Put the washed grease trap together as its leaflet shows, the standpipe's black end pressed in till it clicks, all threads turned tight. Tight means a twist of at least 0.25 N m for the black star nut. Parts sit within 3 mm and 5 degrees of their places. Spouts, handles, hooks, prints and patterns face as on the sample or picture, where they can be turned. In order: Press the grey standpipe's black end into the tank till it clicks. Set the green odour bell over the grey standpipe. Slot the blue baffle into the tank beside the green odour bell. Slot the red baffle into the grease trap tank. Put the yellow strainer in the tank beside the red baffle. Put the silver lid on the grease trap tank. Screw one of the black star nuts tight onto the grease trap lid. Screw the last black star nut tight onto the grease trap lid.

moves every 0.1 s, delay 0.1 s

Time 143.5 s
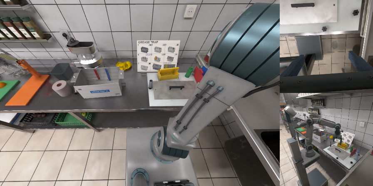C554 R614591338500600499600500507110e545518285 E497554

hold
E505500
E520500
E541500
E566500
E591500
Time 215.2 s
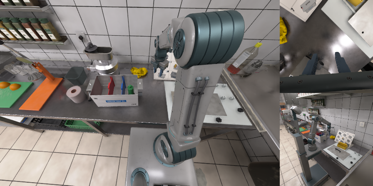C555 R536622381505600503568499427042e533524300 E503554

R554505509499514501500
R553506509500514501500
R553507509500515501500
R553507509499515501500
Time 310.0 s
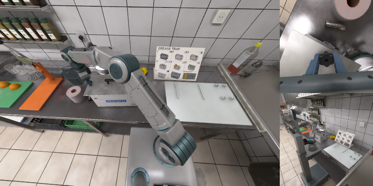C555 R409630363500600500449500586032e486559321 E503554

R501500500500554500500
R502500500500554500500
R502500500500554500500
R502500499500554500500
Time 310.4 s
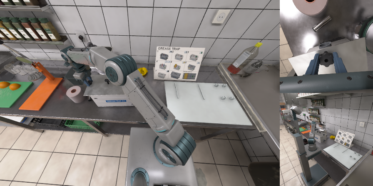C555 R409630363501600500526500596032e483557318 E503554

R502500499500554500500
R502500499500554500500
R502500499500554500500
R501500499500554500500
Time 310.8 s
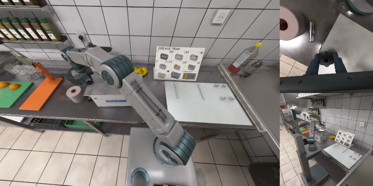C555 R409631363501600499588500548032e481557314 E503554

R501500499500554500500
R501500499500554500500
R501500499500554500500
R501500499500554500500
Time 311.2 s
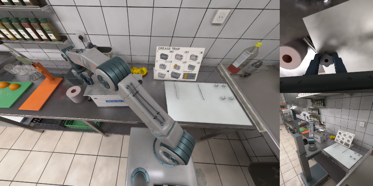C555 R409631363501600499595499470032e478557311 E503554

R501500499500554500500
R501500499500554500500
R501500499500554500500
R501500499500554500500
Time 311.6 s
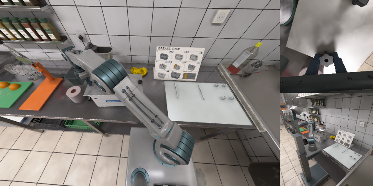C555 R409631363500600499545499411032e476557307 E503554

R500500500500553500500
R500500500500545500500
R500500500500535500500
R500500500500520500500
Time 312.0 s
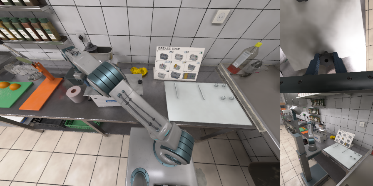C555 R409631363500600499475499403032e473557305 E503554

hold
hold
hold
R500500500500500500513
hold
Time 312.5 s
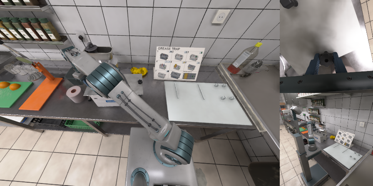C555 R409631363500600499464499407032e472557304 E503554

hold
hold
R501500500500497500500
R501500500500486500500
